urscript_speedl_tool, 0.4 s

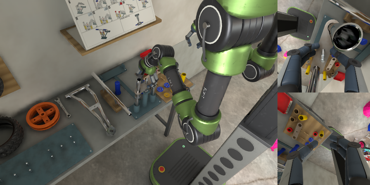R 348 696 953, 0 100 0, 99 0 -10, 30, tips 0 -24 145, 12 23 147, -12 23 147. L 68 762 700, 3 100 -1, -85 3 53, 31, tips 0 25 145, 12 -19 144, -12 -28 147. Base. Camera 960, 3 77 64, 100 -4 0

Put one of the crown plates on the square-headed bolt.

speedl(in_tool([0.001, 0.000, 0.001, 0.00, 0.00, 0.00]), a=5) # right
rq_move(194) # right
set_thumb([0.000, 0.000, 0.000]) # right
set_index([0.000, 0.000, 0.000]) # right
set_middle([0.000, 0.000, 0.000]) # right
speedl(in_tool([0.001, 0.004, 0.092, 0.00, 0.00, -0.06]), a=5) # left
rq_move(233) # left
set_thumb([0.000, 0.000, 0.000]) # left
set_index([0.000, 0.002, -0.001]) # left
set_middle([0.000, 0.001, -0.001]) # left
set_base([0.000, 0.000, 0.000])
